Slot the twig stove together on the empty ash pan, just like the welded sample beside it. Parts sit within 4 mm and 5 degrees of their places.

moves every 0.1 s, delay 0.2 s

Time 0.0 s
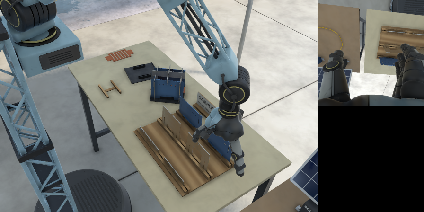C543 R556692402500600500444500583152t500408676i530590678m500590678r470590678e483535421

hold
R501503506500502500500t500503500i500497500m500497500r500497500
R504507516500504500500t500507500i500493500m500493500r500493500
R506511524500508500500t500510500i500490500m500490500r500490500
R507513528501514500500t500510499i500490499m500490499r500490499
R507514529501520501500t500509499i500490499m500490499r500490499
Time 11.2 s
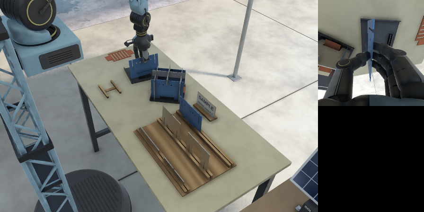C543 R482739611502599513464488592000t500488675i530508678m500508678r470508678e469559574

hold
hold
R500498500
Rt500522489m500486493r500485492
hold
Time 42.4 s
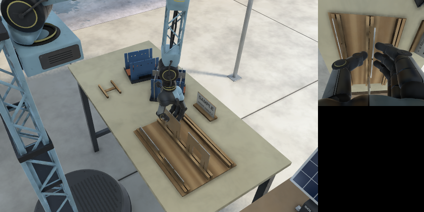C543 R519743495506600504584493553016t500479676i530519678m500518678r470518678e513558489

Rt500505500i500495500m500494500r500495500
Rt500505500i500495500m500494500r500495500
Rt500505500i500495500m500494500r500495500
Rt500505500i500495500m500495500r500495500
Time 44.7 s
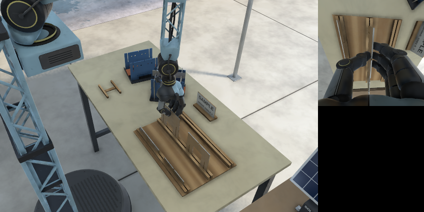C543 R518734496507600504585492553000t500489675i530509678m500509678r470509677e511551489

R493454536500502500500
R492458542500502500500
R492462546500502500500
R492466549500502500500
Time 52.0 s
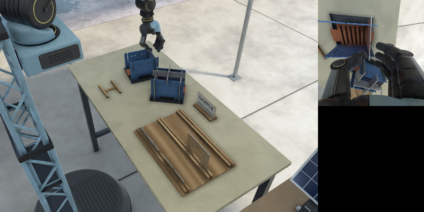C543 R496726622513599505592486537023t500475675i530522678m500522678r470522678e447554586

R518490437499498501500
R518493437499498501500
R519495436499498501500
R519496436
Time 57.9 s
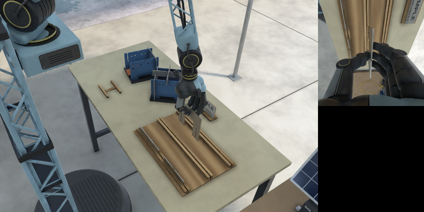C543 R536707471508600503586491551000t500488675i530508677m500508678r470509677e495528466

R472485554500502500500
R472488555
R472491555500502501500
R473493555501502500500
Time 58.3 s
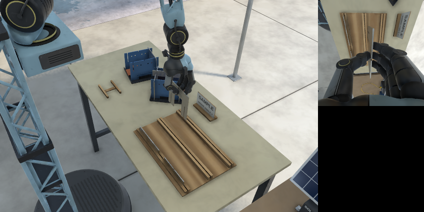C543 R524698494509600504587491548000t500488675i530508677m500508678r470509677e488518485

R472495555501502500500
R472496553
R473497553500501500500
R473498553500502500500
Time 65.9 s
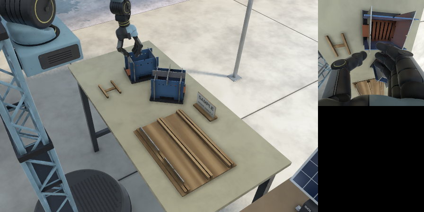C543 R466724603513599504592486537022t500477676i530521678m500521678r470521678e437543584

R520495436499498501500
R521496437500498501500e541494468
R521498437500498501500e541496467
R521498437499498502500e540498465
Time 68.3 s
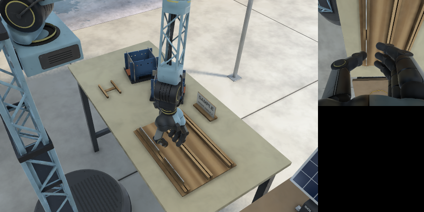C543 R517735446504600503585495552022t500477676i530522678m500521678r470521678e512554473

R505537488500500499500e511540496
R502522497e507525503
R501508501e503510504
Re500501502
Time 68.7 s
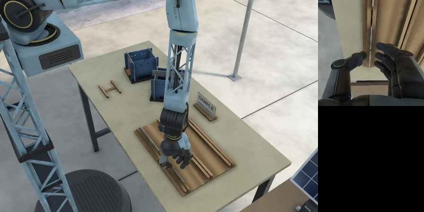C543 R521754434503600503585495553022t500476676i530522678m500521678r470521678e517573463

R500500501
Rm500499500
R500503502t500503500i500496500m500496500r500497500
R499508502t500504500m500495500r500496500
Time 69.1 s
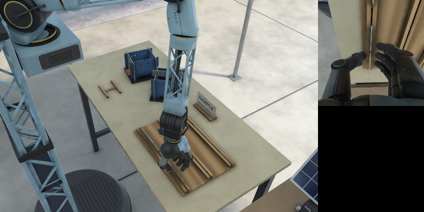C543 R521756434504600503585495553022t500476676i530522678m500521678r470521678e517575463

R499512502t500504500i500495500m500495500r500496500
R500513501t500504500i500495500m500495500r500496500
R501513501t500504500i500495500m500495500r500496500
R500512500t500504500i500495500m500495500r500496500
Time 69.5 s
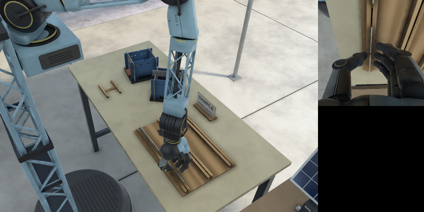C543 R521759435504600503585495553014t500480676i530518678m500517678r470518678e518578464

R499509500t500504500i500495500m500495500r500496500
Rt500504500i500495500m500495500r500496500
Rt500504500i500495500m500495500r500496500
Rt500504500i500496500r500496500
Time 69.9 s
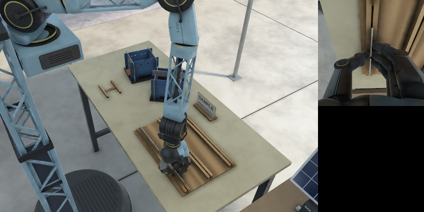C543 R521764435504600503585495553004t500484675i530512678m500511678r470514678e519583464

Rt500499500i500499500m500499499r500496500
Rt500507497i500496498m500495498r500498499
Rt500516492i500492496m500491496r500494497
Rt500525487i500487494m500486494r500490495
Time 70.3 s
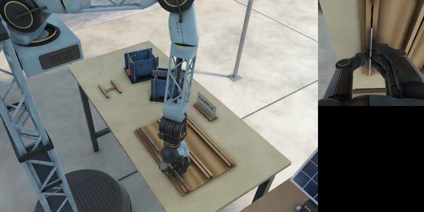C543 R521764435504600503585495553000t500485676i530509679m500509679r470509678e519583464

Rt500526486r500490495
hold
Rm500487494
hold
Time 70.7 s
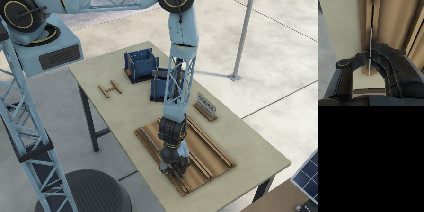C543 R521764435504600503585495553000t500486675i530507678m500507678r470508677e519584464

hold
R501493500
R501484501
R500471502
R498461504
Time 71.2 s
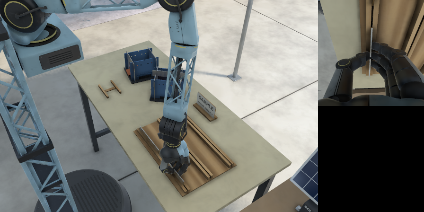C543 R521762435504600503585495553000t500488675i530507678m500507678r470508677e519583464

R498452509
R496447518500501500500
R493448529
R490453538500501500500
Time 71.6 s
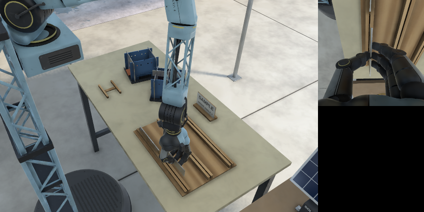C543 R521745438505600503585494553000t500488675i530507678m500508678r470509677e515567465

R489461545500502500500
R488469551e485466539
R486477555501502501500e487476545
R486483558501502500500t500523488i500487494m500486494r500489495e488482548
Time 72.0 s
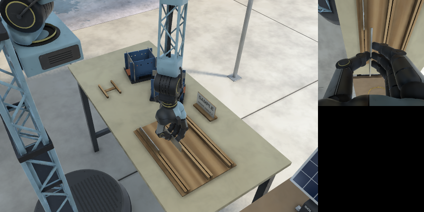C543 R517726455506600503586493551000t500488675i530507678m500508678r470509677e508546476

R486488559e487486549
R486490559500501500500e485489550
R486492559500502500500e483491551
R486494560501502500500e482493549
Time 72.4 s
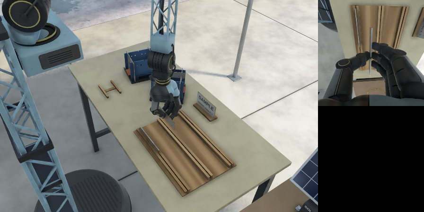C543 R511719479507600503587493549000t500488675i530507678m500508678r470509677e502538498

R485496560501502500500
R486496560
R486497560500501500500
R486498559501502500500
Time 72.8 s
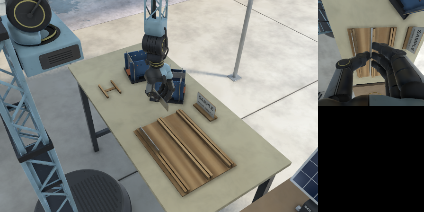C543 R505717505507600503589492546000t500488675i530507678m500508678r470509677e494534520

R486499560501502500500
R486499559
R486500560501501499500
R486500560501502499500
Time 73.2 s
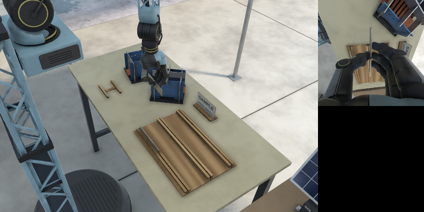C543 R499716530507600504590492544000t500488675i530507678m500508678r470509677e485533536

R486500560500502499500
R487500560
R486501560501502500500
R486501559501502500500
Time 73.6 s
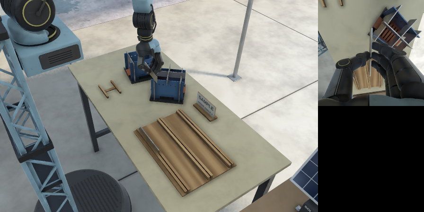C543 R493716556509600504591491541000t500488675i530507678m500508678r470509677e474533551

R486502559501502499500
R486503560
R486504560501501499500
R487505559501502499500
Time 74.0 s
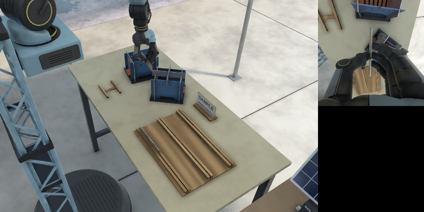C543 R487717581509599504592490539000t500488675i530507678m500508678r470509677e464535562

R486507558e485516522
R486510559e488520522
R488514553e488524523
R489518546501501500500
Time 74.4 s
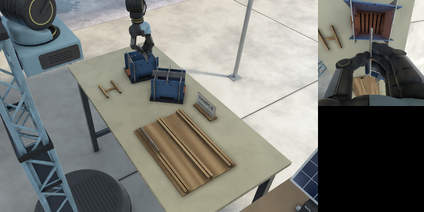C543 R481720607510599504592489537000t500488675i530507678m500508678r470509677e456540573

R493519531
R497519516
R500513504
R500505500m500485493
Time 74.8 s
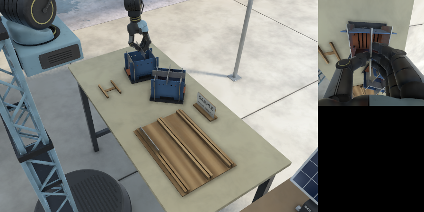C543 R478728624510599504593489536000t500488675i530507678m500508678r470509677e452551582

hold
hold
hold
R500501499
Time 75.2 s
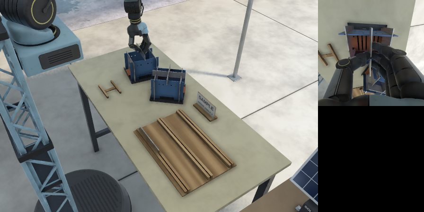C543 R477731625510599505593489536000t500488675i530507678m500508678r470509677e452554583

R501502499500501499500
R501503499
R500504500
R500505499
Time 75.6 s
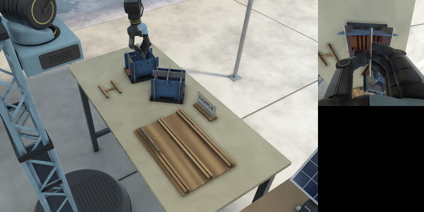C543 R478731624511599505593488535000t500488675i530507678m500508678r470509677e451555584

R500505499
R500505500
R500505500
R500505499
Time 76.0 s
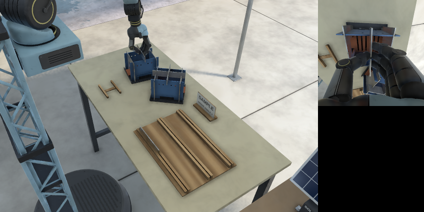C543 R478734624511599505593488535000t500488675i530507678m500508678r470509677e450556585

R500506499
R500506499
R500505500
R500504500
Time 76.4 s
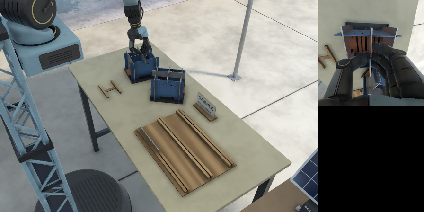C543 R478736624511599505593488535000t500488675i530507678m500508678r470509677e451559586

hold
R500500500
hold
hold
R500500499
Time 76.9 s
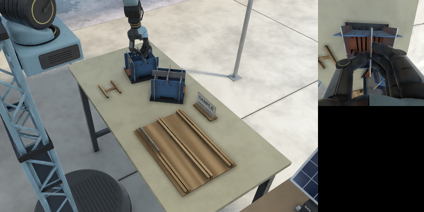C543 R478736624511599505593488535000t500488675i530507677m500508678r470508677e451559586

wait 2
Rt500513495i500493497m500491497r500494498
R500499500t500501500i500499500m500499500r500499500
Rt500499500i500501500m500501500r500501500
hold
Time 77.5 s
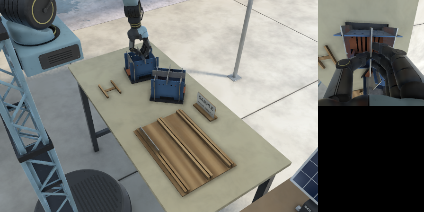C543 R478736624511599505593488535000t500487675i530508678m500508678r470509677e451559586

Rt500500499i500501499m500501499r500501499
R500497499t500500499
R500489499t500496500i500504500m500504500r500504500
R500479497t500490500i500511500m500512500r500509501
R502470484t500489501i500511501r500510501
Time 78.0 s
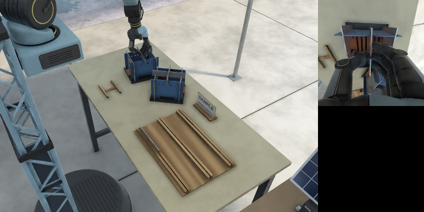C543 R478735624511599505593488535002t500485675i530510677m500510678r470511677e450559586

R505467469t500493501
R508477451499499500500t500498500m500503500
R510490439499498501500
R510499435499498501500i500501500
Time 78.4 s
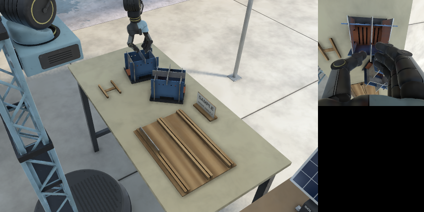C543 R479723615512599505593487535022t500476676i530520678m500521678r470521678e450547581

R510500434499498501500
R509500434499497501500
R509500433499497501500
R510501434500497501500
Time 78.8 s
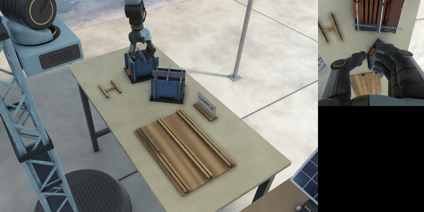C543 R483722588510599504591489539022t500476675i530521678m500521678r470521678e456540572

R510500434499498501500e525498479
R510500434499498502500e525500478
R510500434499498501500e526502478
R509501434499497501500e527504476
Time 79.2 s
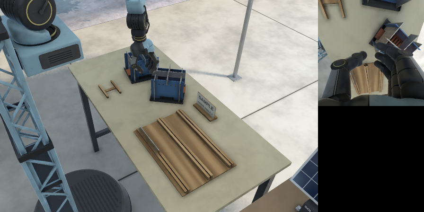C543 R487722559509599504590490542022t500476675i530521678m500521678r470521678e466539564

R510502434499497501500e529507475
R510505434499498501500e530511475
R510506434499498501500e532514473
R510510435499497501500e533519472
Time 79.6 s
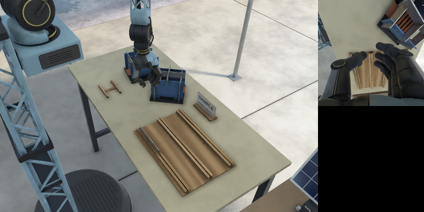C543 R491723531507600504588492546022t500476675i530521678m500521678r470521678e478540554

R509513435e533524472
R509518437499498501500e533530473
R509523439499497501500e534536471
R508530442e534543471
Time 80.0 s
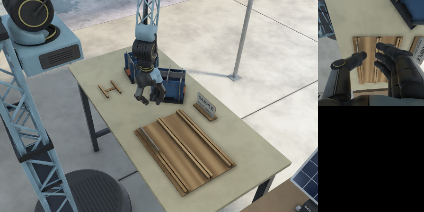C543 R495727503506600504587493549022t500476675i530521678m500521678r470521678e492548542

R508535445500498500500e532549472
R507539449
R506541455499499500500
R504537469
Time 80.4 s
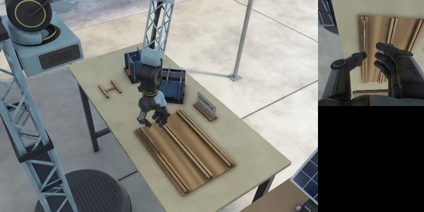C543 R499741479504600504585494553022t500476675i530521678m500521678r470521678e507566529

R502530484
R500517495
hold
hold
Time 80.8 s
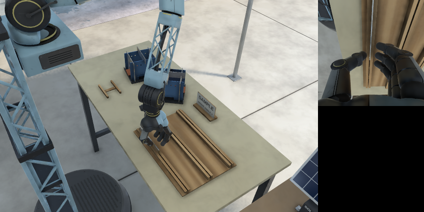C543 R500756468504600503585495553022t500476675i530521678m500521678r470521678e515584519

hold
hold
hold
R500500501
hold
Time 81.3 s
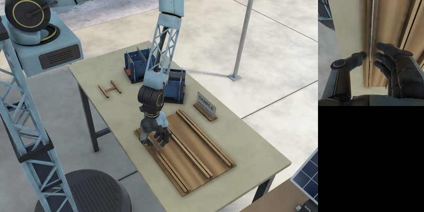C543 R500756468504600503585495553022t500476675i530521678m500521678r470521678e515586520

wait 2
R500505500t500502500i500496500m500497500r500497500
R500510500t500504500i500495500m500495500r500495500
R501513500i500495500
R501513500t500504501i500495500m500495500r500495500e501514502
